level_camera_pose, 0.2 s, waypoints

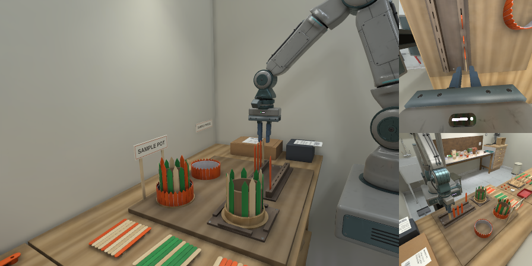R 241 220 861, 0 100 0, -86 0 52, 18. Camera 363, -1 21 98, 100 4 0
R560555465500600500414500552018

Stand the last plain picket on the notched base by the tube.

R560557465500600501415500552018
